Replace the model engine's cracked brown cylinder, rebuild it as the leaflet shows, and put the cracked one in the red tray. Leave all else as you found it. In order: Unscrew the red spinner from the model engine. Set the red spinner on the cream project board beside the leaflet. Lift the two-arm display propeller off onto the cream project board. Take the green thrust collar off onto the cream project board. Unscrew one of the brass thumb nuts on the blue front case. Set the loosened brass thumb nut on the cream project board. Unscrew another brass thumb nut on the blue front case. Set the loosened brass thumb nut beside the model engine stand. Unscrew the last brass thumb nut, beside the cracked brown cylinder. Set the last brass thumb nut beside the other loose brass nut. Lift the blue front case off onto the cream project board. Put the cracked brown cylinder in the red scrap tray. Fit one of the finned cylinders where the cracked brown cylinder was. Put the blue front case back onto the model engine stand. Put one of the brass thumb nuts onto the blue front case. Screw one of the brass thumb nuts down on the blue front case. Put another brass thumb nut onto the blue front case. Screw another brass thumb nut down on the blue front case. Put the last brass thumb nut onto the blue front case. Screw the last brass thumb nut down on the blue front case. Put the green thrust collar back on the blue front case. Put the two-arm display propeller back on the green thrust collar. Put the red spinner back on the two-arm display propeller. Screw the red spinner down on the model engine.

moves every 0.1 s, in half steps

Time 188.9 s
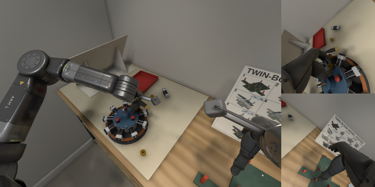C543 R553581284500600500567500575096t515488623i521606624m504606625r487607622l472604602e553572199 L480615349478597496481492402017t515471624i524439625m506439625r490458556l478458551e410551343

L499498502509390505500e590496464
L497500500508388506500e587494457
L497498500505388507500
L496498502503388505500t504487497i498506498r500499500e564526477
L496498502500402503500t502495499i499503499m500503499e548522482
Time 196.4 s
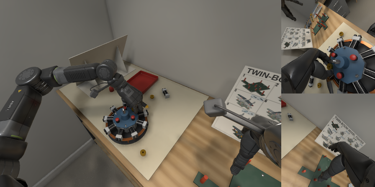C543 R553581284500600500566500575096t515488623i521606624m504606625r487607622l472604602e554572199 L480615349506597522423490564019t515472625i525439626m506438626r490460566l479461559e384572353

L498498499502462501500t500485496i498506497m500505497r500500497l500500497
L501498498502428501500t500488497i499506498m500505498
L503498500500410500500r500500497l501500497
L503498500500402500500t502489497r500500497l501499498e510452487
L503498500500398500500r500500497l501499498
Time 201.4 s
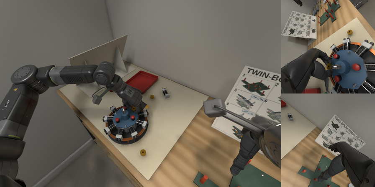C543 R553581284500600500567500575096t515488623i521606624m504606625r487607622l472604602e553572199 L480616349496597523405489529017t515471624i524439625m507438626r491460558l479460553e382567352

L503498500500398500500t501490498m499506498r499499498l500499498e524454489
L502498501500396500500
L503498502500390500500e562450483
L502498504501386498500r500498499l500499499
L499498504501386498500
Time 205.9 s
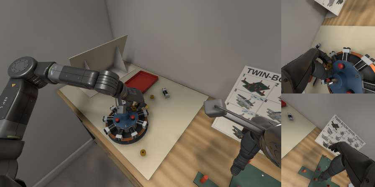C543 R553581284500600500567500575096t515488623i521606624m504606625r487607622l472604602e553572199 L480615349481597513413489452017t515470625i524439626m506437625r491460560l479460554e391558349

L500498503503386500500r500500497l500500498e585462476
L499498504504386498500l500499498
L498498503506388499500r499499498e594470465
L496498502509390502500t503488497
L496498502509390505500l500499499e588488463
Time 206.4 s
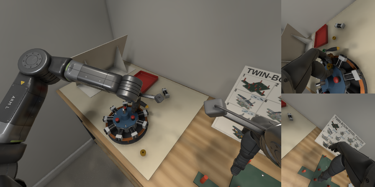C543 R553581284500600500566500575096t515488623i521606624m504606625r487607622l472604602e553571199 L480615349478597495493493401017t515470624i524439626m506437625r490459557l479459552e413550342

L496498502509390505500i498507497r500499499
L496498502508390506500i498508497e581500459
L496498502505392507500
L494496501503398505500t501493498i499505499m500503499
L494498501502416501500t500499500i500501500m500501500e536524490
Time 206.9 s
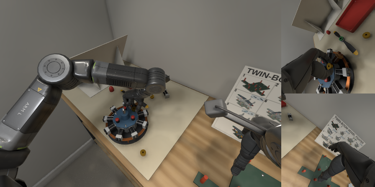C543 R553581284500600500566500575096t515488623i521606624m504606625r487607622l472604602e553572199 L480615350485597481577500436017t516469624i524439626m506436625r490458556l478459551e430553335

L494498501500442500500t500501500i500499500m500499500e523506487
L496498499500472500500t500502500i500499500
L497498498500492500500t500502500i500498500m500498500
Lt500503500i500498500m500498500
Lt500503500i499496499m500496499
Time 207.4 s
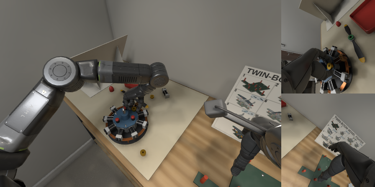C543 R553581284500600500567500575096t515488623i521606624m504606625r487607622l472604602e553571199 L480615349490597478591500459023t515473624i525435626m507434626r490458556l478459551e433553333

Lm500498499
Lm500499500
Li500497500r500500503l500502502
L494500501i500499500r500501504l500502505
Lr500503505l500501504
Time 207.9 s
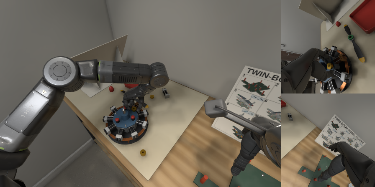C543 R553581284500600500567500575096t515488623i521606624m504606625r487607622l472604602e553571199 L480615349490597478591500459028t515475624i524431625m507432625r490459558l478460552e433553333

Lr500501506l500500503
hold
Lr500499503l500500502
L497498500500502500500r500500502
L498498499500518500500l501500502
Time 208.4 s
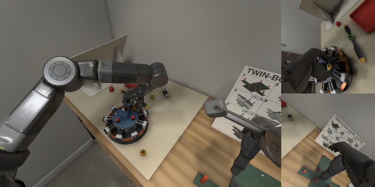C543 R553581284500600500566500575096t515488623i521606624m504606625r487607622l472604602e553571199 L480615350490597478591500458028t515475624i524431625m507432625r490460565l478460557e433553333

L501496498500540500500r500500501
L500496497500570497500l500500502e478472498
L500496497498594496500l500500501
L498498496497608495500
L500498497495608493500l501501501e435472518
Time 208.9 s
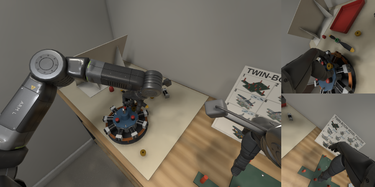C543 R553581284500600500567500575096t515488623i521606624m504606625r487607622l472604602e553571199 L480615349480597486548498412028t515475624i524431625m507432625r490460566l478460559e425547334

L498498496492608494500
L498498496491610495500
L498496496491612498500e413504533
L497498498493610499500
L495498496494610501500e411522532
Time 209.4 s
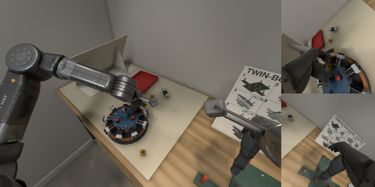C543 R553581284500600500566500575096t515488623i521606624m504606625r487607622l472604602e553572199 L480615349476597501455490411028t515475624i524431625m507432625r490460566l479461560e405545341

L495498496497612500500
L495498496498610499500
L494500495498608499500e427546524
L492500497500604500500
L494498498500600500500
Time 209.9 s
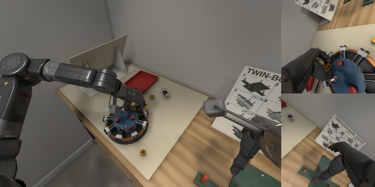C543 R553581284500600500567500575096t515488623i521606624m504606625r487607622l472604602e553572199 L480615349487597519402489486028t515475624i524431625m507432625r490460566l479461560e385555348

L496500499498596499500t500495500i500505500m500505500e474568523
Re500504503 L496498499498596499500e492584527
L494500501500590500500i500505500m500505500
L494498501501576498500t500501500i500505500m500505500
L497498498501544498500i500505500m499500500
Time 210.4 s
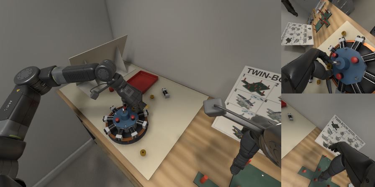C543 R553581284500600500566500575096t515488623i521606624m504606625r487607622l472604602e553572199 L480615349505597522420490559020t516472625i524437626m507437626r490460566l479461560e383571353

L498498499500498500500t500496499i499502499m500501499
L498498499500454503500t500489497i499503498m500503498r500500498l500499498
L501498498502422501500t501485496i499504498m500506497r500500497l500500497
L503498500500406500500t501490498i499504499m500505498r500500497e501456488
L503498500501402498500m500506498r500500497l501500497
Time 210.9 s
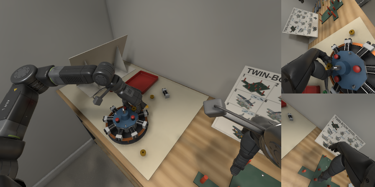C543 R552581284500600500566500575096t515488623i521606624m504606625r487607622l472604602e553572199 L480615349495597522403489524017t515470624i524438625m507437625r490460563l479461557e382567351

L503498500500398500500r500500497
L503498502500392500500m499506498r500500497l501499498e548456487
L503498502500388500500i499505499r500500497l500500498
L502498504501386498500t501490497l500500498e577456479
L501498506501386498500r500499497l500500498
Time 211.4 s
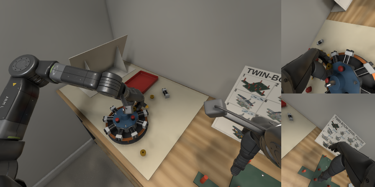C543 R553581284500600500567500575096t515488623i521606624m504606625r487607622l472604602e553572199 L480615349479597509423489437017t515470624i523438625m506437625r490460559l479461554e394556348

L499498504503386500500t501489497l500499498e588468473
L498498503506388499500e590470467
L498498503509390502500r499499499l500499499e591476462
L496498502510390503500l500499499
L496498502509388505500m500506498r499499499e587506467
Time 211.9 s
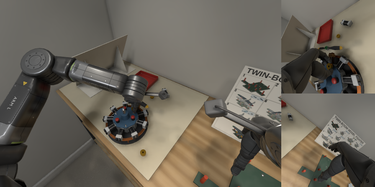C543 R553581284500600500567500575096t515488623i521606624m504606625r487607622l472604602e554572199 L480615349478597492511494401017t515470624i523438626m506437625r490459557l478459551e417550340

L495498503508390506500e577500461
L493498502505390507500
L493498502503398505500t500493498i500503499m500504498r500499500e556526481
L493498502500416503500t500498500i500501500m500501500r500499500e537524489
L494498501500448500500t500501500i500499500m500499500r500501500e523506487
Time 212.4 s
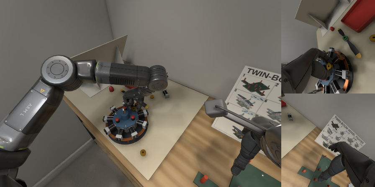C543 R553581284500600500567500575096t515488623i521606624m504606625r487607622l472604602e553572199 L480615350487597479584500446018t515470624i524438626m506436626r490458556l478459551e432553334

L496498499500494500500t501502500i500498500m500499500r500501500
L500498497501538498500t501502500i500497500m500498500
L500498497500576497500t500502500i500497500m500497500e476470499
L500498497498598496500t500503500i499497500m500496500
L498498496497608495500t500502500i500497500r500501504l500500503
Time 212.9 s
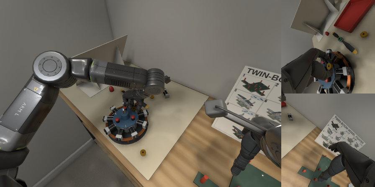C543 R553581284500600500567500575096t515488623i521606624m504606625r487607622l472604602e553572199 L480615349481597484560499420025t515473624i524434626m506433626r490459556l478459551e428547333

L498498496493606492500r500501503l500501503e431476522
L498498499492606494500r500501507l501502506
L498498499491606495500m500500499
L498498496491606498500l500500503e416508533
L498498496493606499500t500496500i500505500m500505500r500500503l500500503
